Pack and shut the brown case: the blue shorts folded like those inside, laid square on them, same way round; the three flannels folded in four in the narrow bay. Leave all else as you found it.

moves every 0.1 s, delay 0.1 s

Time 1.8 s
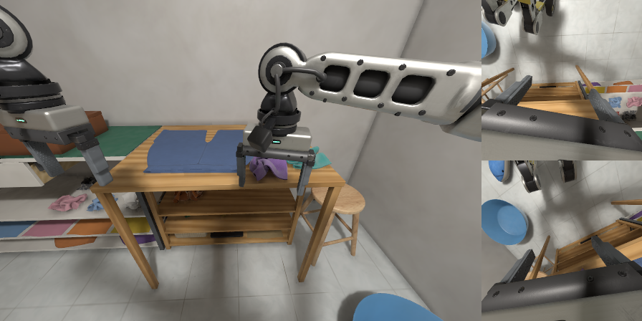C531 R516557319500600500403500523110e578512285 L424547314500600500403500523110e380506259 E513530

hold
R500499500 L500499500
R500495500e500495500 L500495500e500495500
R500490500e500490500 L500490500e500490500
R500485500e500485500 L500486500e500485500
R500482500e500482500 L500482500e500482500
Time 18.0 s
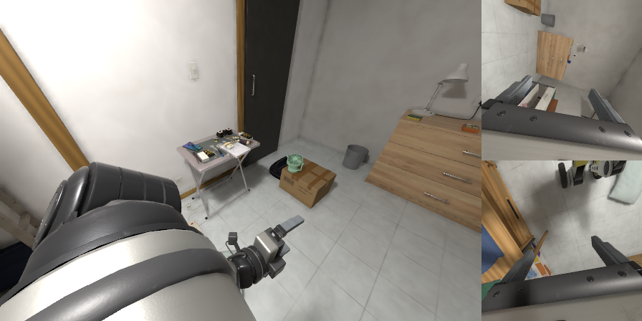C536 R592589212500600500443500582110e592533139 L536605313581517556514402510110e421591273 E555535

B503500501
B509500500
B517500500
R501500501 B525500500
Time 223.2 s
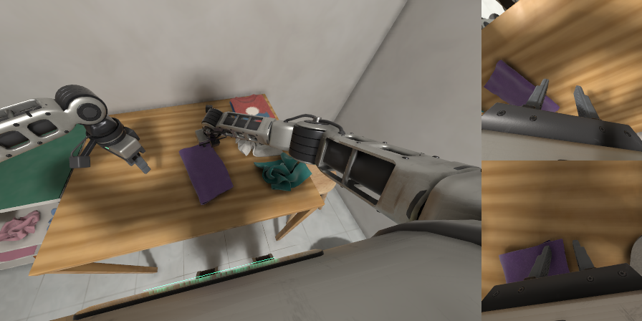C556 R467635368476589538589505545042e538567310 L424605318500600500411500547050e381544261 E488555

hold
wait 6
R500503499500500500492
R498503498
R497503498500501499491
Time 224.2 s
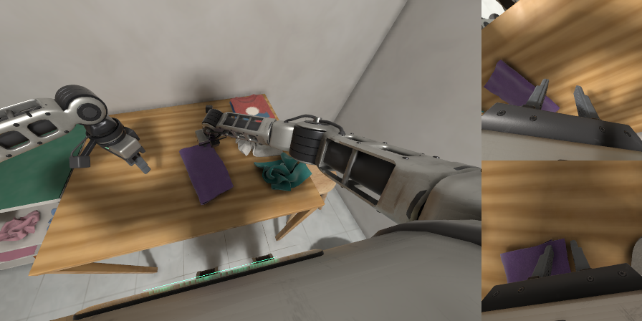C556 R466635368475589538589506545034e539567310 L423605318500600500411500547050e381544261 E488555

R496502497
R496503497500500499492
R496503497
R496503497499500499492
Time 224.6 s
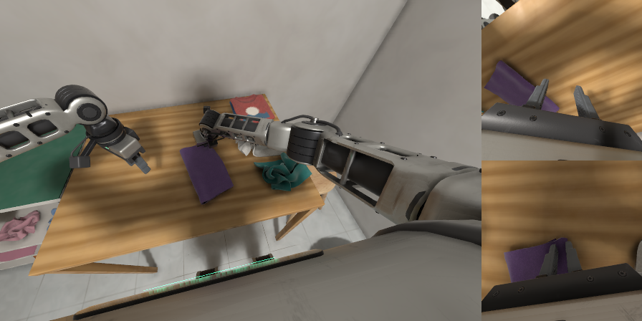C556 R464635367476589539589505544017e537567309 L423605318500600500411500547050e381544261 E488555

R495503497
R497503497499500500495
hold
R500503499
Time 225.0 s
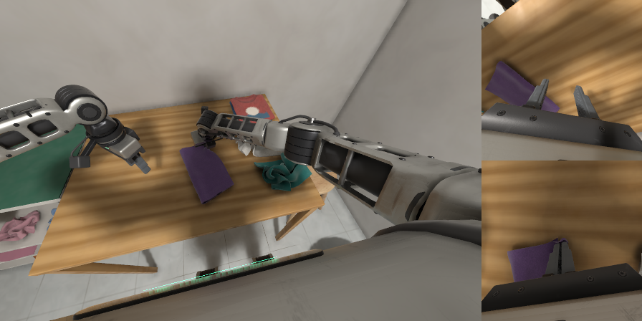C556 R463635367476589538589505544003e535567309 L424605318500600500411500547050e381544261 E488555

hold
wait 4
R497496497500500500500
R495488496
R493483495501500499500
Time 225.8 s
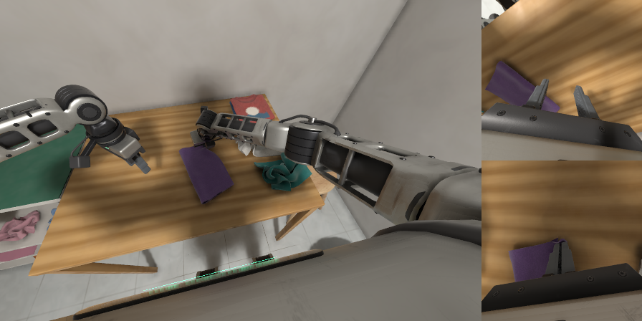C556 R463634366476589538589506544003e536567309 L424605318500600499411500547050e381544261 E488555

R491482494
R490484493500500500500
R490484494
R490485493
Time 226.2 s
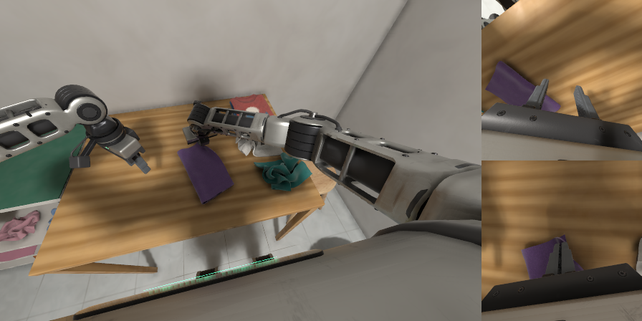C556 R458626363476589539589505544003e535565310 L424605318500600499411500547050e381544261 E488555

R488487491
R487489490
R487489490
R487489491
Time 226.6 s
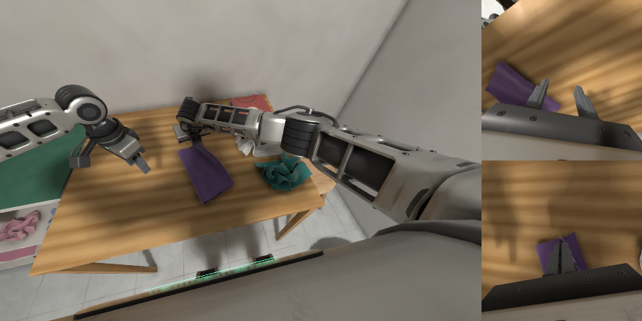C556 R453620359476589539589505544003e533563311 L424605318500600499411500547050e381543261 E488555

R490491493
R497501499
R505512507
R509518511
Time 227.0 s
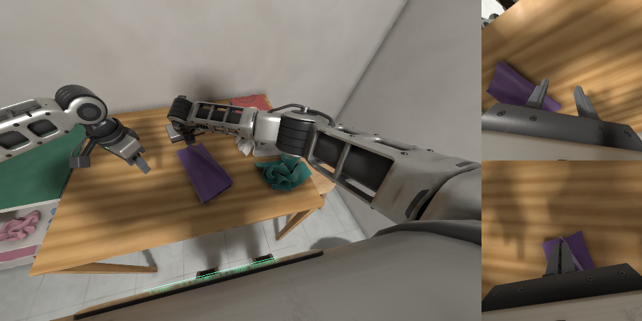C556 R450619358476589539589505544003e530561310 L424605318500600499411500547050e381544261 E488555

R510518511
R509517509
R509518508
R509519507
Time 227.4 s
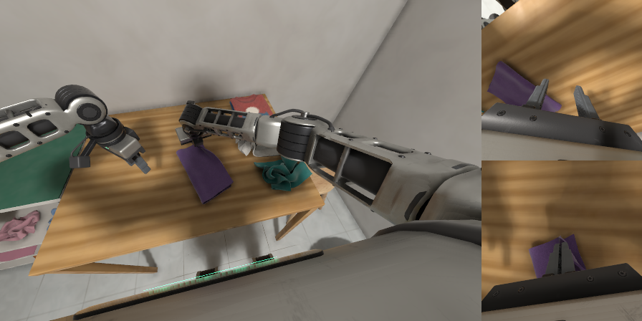C556 R454627362476589538589505544003e531564309 L424605318500600499411500547050e381544261 E488555

R509517506
R505510504
hold
hold
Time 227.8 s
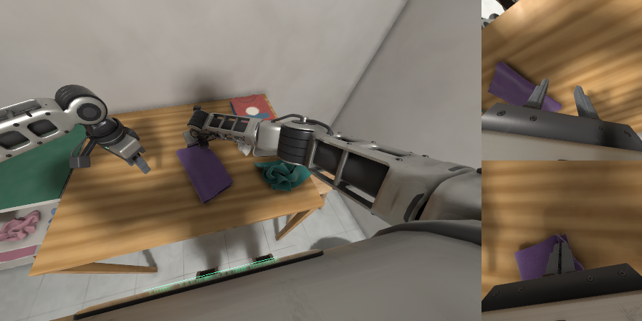C556 R457633364476589539589505545003e531566308 L424605318500600499411500547050e381544261 E488555

hold
R500499500500500500513
R500498500500500500527
R503495501
R505491500500500500505
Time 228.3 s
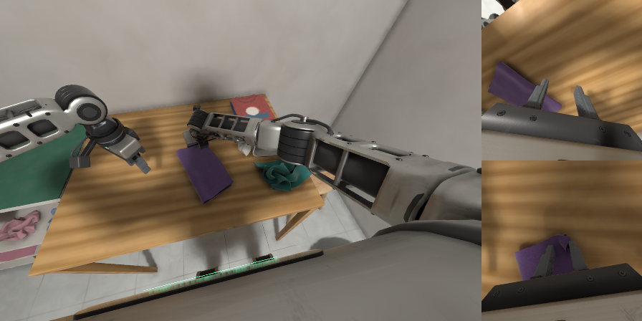C556 R457632364476589539589505545030e531566308 L424605318500600499411500547050e381544261 E488555

R505485496
R505480492500500500506
R505478491
R507479490
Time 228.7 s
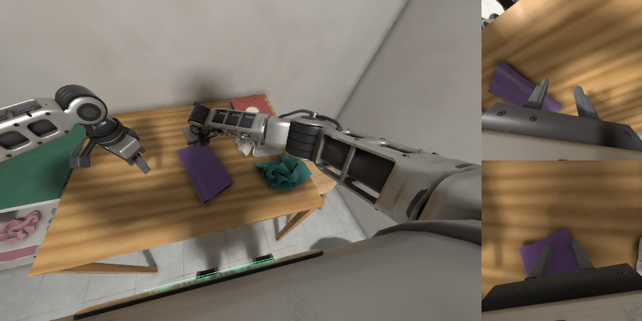C556 R459626362476589539589505545041e537565311 L424605318500600499411500547050e381544261 E488555

R514485485499494498500
R521491480498487495500
R525494479497484494500
R525494479497484494503
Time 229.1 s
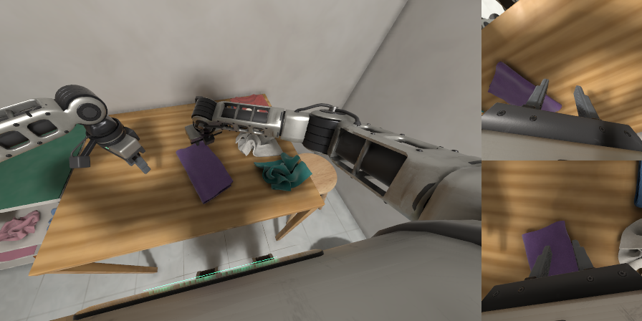C556 R465619356475590536585502553041e547563313 L424605318500600499411500547050e381544261 E488555

R525494478497484494500
R525494478497484495500
R525494479497484495500
R526494479497484494503
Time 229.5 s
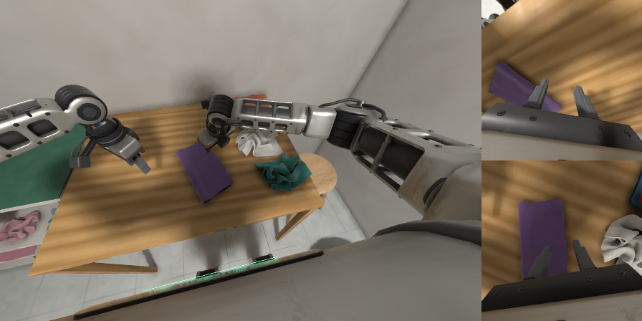C556 R477616346475593526570499572044e560561315 L424605318500600499411500547050e381544261 E488555

R526494478497484494500
R526494478498484494500
R525493479498484494500
R525493479497484494500
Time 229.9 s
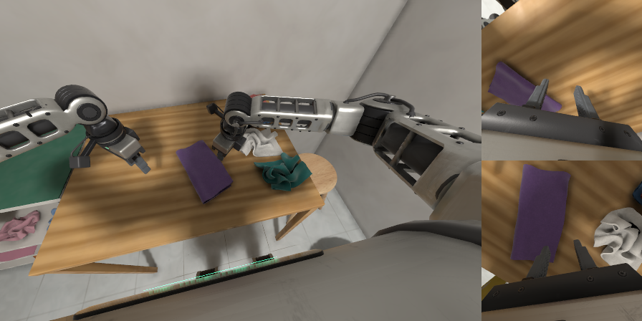C556 R488613337478596517550496586047e571557314 L424605318500600499411500547050e381544261 E488555

R526494479497484495500
R526494479497484495504
R526493479497484494500
R524494480497486494500
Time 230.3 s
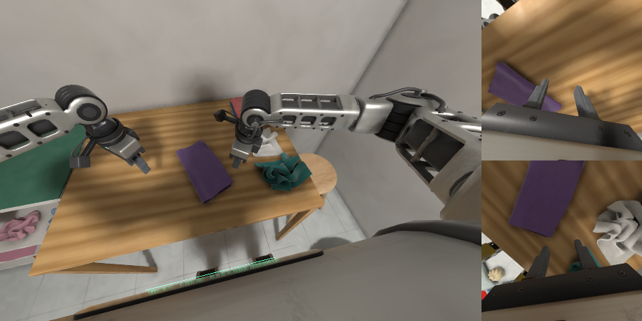C556 R499610327483598509527496596051e580553313 L423605318500600499411500547050e381544261 E488555

R515497488498492497500
R505499497500497499500
hold
R499500500
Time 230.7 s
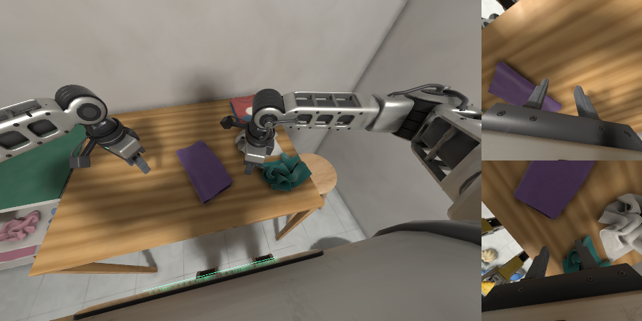C556 R506608322487599505513497599051e585551311 L423605318500600499411500547050e381544261 E488555

R501499500 L502501500500501500500
R511496499499500499500 L514506497500504500500
R522493497499500497500 L528511494500507500500
R527491496499500496500 L534513494500509500500
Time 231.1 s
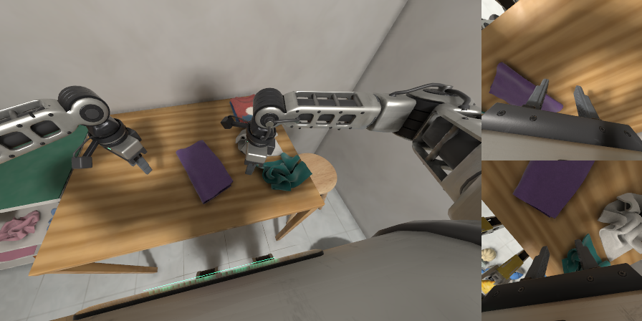C556 R508607321488599504513497599051e587551311 L426606318500600499413500549050e382544261 E488555

R527491496499500496500 L534513494500509500503
R527492497499500497500 L533514494500509500500
R527492497498500497500 L533513494500509500500
R527491496498500496500 L534513494500509500500
